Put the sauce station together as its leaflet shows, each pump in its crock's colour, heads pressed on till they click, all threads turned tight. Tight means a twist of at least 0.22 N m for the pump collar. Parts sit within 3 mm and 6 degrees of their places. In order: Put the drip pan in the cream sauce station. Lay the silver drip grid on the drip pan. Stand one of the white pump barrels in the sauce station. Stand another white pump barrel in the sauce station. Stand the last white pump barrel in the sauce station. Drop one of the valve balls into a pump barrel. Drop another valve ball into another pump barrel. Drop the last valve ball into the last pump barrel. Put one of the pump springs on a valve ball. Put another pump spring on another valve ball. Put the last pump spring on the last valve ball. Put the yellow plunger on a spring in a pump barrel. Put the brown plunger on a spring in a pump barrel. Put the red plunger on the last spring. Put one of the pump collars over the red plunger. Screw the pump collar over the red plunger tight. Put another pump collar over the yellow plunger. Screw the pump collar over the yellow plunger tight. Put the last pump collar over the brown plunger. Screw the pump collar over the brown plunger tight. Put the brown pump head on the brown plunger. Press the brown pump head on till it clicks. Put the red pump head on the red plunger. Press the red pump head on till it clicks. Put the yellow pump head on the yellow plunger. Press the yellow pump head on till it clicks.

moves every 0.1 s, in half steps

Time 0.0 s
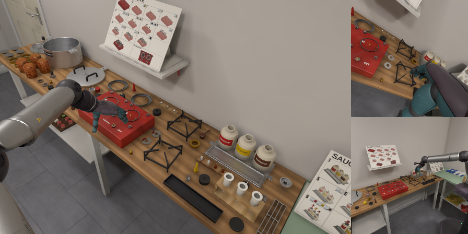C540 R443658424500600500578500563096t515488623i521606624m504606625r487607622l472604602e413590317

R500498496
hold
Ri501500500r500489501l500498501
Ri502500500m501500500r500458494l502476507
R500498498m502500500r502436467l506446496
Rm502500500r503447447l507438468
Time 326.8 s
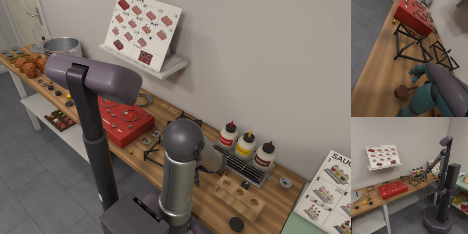C540 R529720411500600500450500586093t515490624i523603625m506592626r490540566l479539560e510599349

Ri501504499m501521501
hold
R500500498500498500500t500505501i500493501m500493500
R500498498500492500500t500512501i500485501m500488500
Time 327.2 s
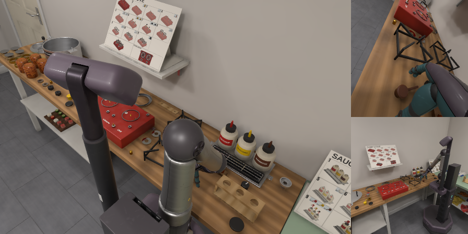C540 R529720411500600500449500586095t515491624i523601625m506600626r490540566l479539560e510599349

R500496498500482500500t500515501i500486501
R500492498500472500500t500513500i500489500m500488500
R500490498500462500500t500511500i500489500m500488500
R500488500500456500500t500513500i500489500m500488500
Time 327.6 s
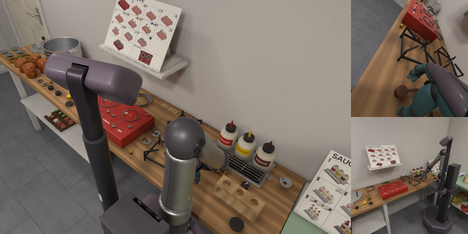C540 R529719411500600500437500578063t515507624i523585626m506585626r490540566l479539560e511599351

R500488500500452500500t500512500i500489500m500489500
R500488500500452500500t500506500i500499500m500498500l500500499
R502488500500452502500i500497500m500496500l500499500e508506537
R502488500500452502500t500502500i500497500e508506537
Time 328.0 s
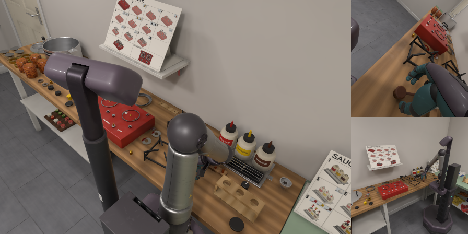C540 R529717411500600500421500561049t515516624i523579626m506579626r490540566l479539559e513600355

R500490500500452502500t501511498i500491499m500492498r500500498l500500498e506506536
R500490502500452500500t500504499i500498499m500497499r499500500l500501500e508506535
R498492502500452500500t500499500i500501500m500501500
R500496504500452500500m500503501r500500501l500500501
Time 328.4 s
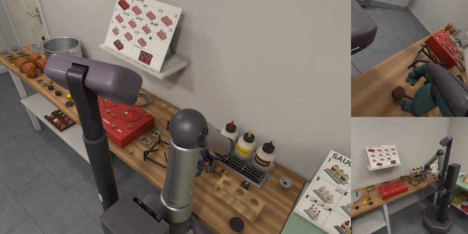C540 R529716412500600500408500538039t515521624i523574625m506574625r490540565l479539559e514601361

R500504502500452500500
R500508500500452500500
R500510500500452500500
R500510500500452500500
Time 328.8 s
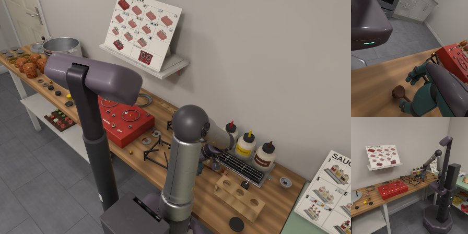C540 R528717412500600500400500510044t515518624i523576625m506576625r490540566l478539560e516602367

R500510498500454500500
R500508498500460500500
R500506498500470500500
R500504498500480500500
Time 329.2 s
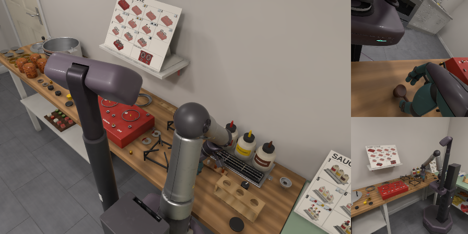C540 R528718413500600500401500489044t515518624i523576625m506576625r490540566l478539560e517604372

hold
hold
hold
hold
R498510494502504500500
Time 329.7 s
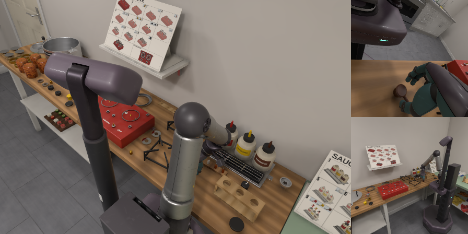C540 R528718413500600500401500485044t515518624i523576625m506576625r490540566l478539560e517604373

R497522490502506500500
R497536488
R497542490500504500500
R498538494
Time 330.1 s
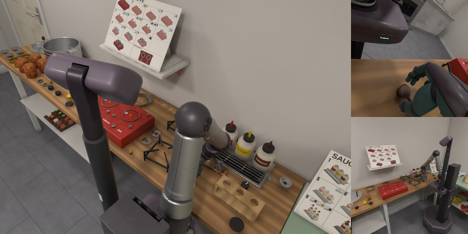C540 R528723412500600501401500488044t515518624i523576625m506576625r490540566l478539560e518605375

R498528496t500506500i500495500m500495500
hold
Ri500495500m500495500
Rt500504500i500495500m500495500
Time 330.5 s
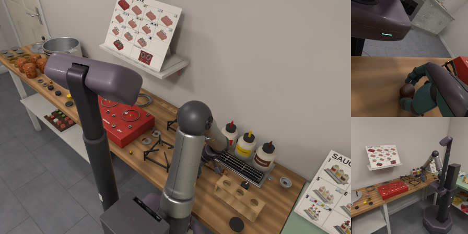C540 R528727411500600500401500489034t515523624i523571625m506572625r490540566l478539560e520606377

Rt500503500i500495500m500495500
Rt500503500i500495500m500495500
Rt500504500i500495500m500495500
Ri500494500m500495500
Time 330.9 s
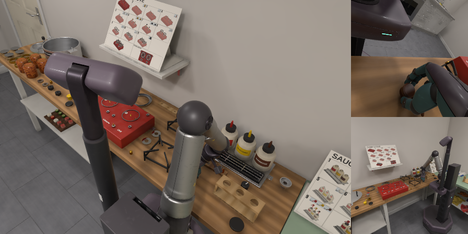C540 R528727411500600500401500489027t515525624i523567626m506567625r490540566l478539560e520606377

Rt500499500i500499500m500495500
Rt500505499i500497499m500498499
Rt501515496i499494497m500496497r500500498l501500498
R500496498500502500500t501519495i499492498m500495497r500500497
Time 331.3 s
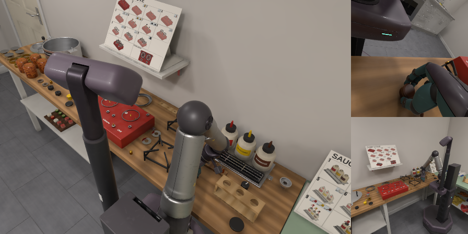C540 R528727411500600500401500489023t515526624i524564625m506564625r490540566l479539559e520606377

R502482498500508500500i499493498l501500497
R504464498500516500500i499492498m499493498r500500497
R512452499500530500500i499491497m499492497r500500497l501500497
R520446501500542500500
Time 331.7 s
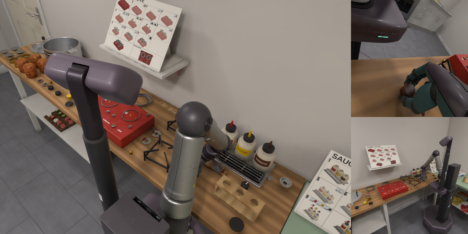C540 R528724412500600500400500493021t515528624i524564625m506564625r490540562l479539556e518605373

R530446504500552500500t502516495r500500497l500500498
R536448506502554502500t502517495l500500498
R540452509502556502500i498491497r500501497l500500498
R544454509500556500500t502517495l500501498
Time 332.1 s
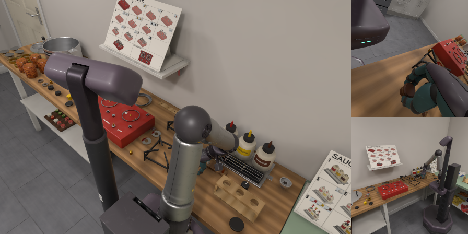C540 R532716412500600500402500520021t515528624i524564625m506563625r490540559l479539554e517602365

R545456511500556500500t502518495i498490497m500492497
R545456511500556500500r499501498l500501499
R547458511500556500500t503519494l500501499
R548458509500556500500
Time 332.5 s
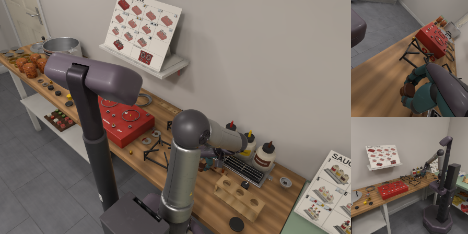C540 R540708415500600500415500552020t515528624i524564625m506563625r490541557l478541552e515600359

R549460511500556500500t503520494i498489497r500502499l500501499
R549462511500556500500m500491497
R549462511500558500500
R549462511502556500500t502521493i498488496
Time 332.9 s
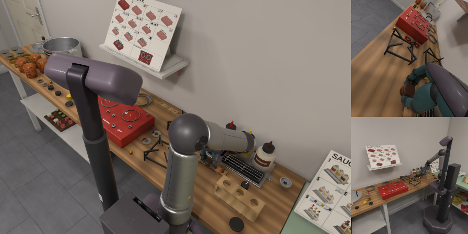C540 R548702417500600500435500576020t516528624i524564625m506563625r490543556l478542551e513600354

R549462511502556500500m500491496
R551464511502556500500
R551464511500556500500
R551466511500556500500
